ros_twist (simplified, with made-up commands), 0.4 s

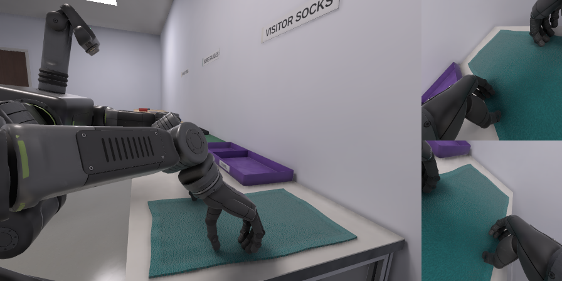R 470 -355 841, 0 0 -100, 100 0 0, 40, tips 15 19 124, 21 74 125, 4 74 125, -13 75 122, -28 77 109. L 469 -152 840, 0 0 -100, -98 18 0, 40, tips 15 -20 124, 21 -74 125, 4 -75 125, -12 -75 122, -28 -77 109. Base. Camera 321 -695 1109, 28 94 -18, 96 -28 4

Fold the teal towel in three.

right_twist: {linear: {x: 0.000, y: -0.001, z: -0.013}, angular: {x: 0.00, y: 0.00, z: 0.00}}
right_gripper: {position: 0.040}
right_thumb: {thumb_x: 0.000, thumb_y: 0.000, thumb_z: 0.000}
right_index: {index_x: 0.000, index_y: 0.000, index_z: 0.000}
right_middle: {middle_x: 0.000, middle_y: 0.000, middle_z: 0.000}
right_ring: {ring_x: 0.000, ring_y: 0.000, ring_z: 0.000}
right_little: {little_x: 0.000, little_y: 0.000, little_z: 0.000}
left_twist: {linear: {x: 0.000, y: -0.001, z: -0.013}, angular: {x: 0.00, y: 0.00, z: 0.00}}
left_gripper: {position: 0.040}
left_thumb: {thumb_x: 0.000, thumb_y: 0.000, thumb_z: 0.000}
left_index: {index_x: 0.000, index_y: 0.000, index_z: 0.000}
left_middle: {middle_x: 0.000, middle_y: 0.000, middle_z: 0.000}
left_ring: {ring_x: 0.000, ring_y: 0.000, ring_z: 0.000}
left_little: {little_x: 0.000, little_y: 0.000, little_z: 0.000}
cmd_vel: {linear: {x: 0.000, y: 0.000}, angular: {z: 0.000}}
